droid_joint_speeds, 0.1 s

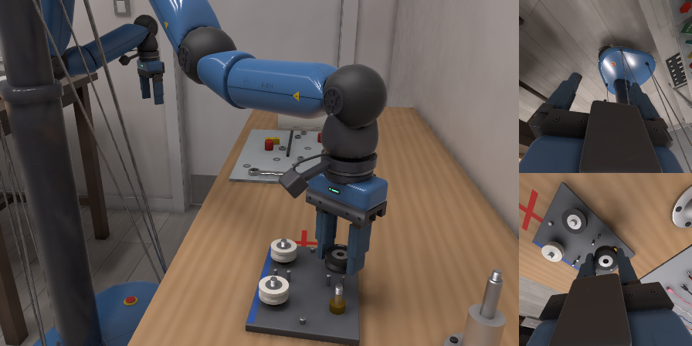R joints 87 38 56 0 -95 -95, 110 -789 83, 0 1 -100, 14 -99 -1, 41. L joints 10 -24 134 0 -111 -10, 275 248 88, 0 0 -100, 0 -100 0, 94. Torso joints 777. Base. Camera -287 -1153 427, 54 75 -38, 81 -58 0

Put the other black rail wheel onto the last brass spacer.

[-0.01, -0.02, 0.05, -0.01, -0.02, 0.01, 0.67, 0.02, 0.02, -0.02, 0.00, 0.00, -0.02, 0.00, 0.000, -0.066, -0.073, 0.00]
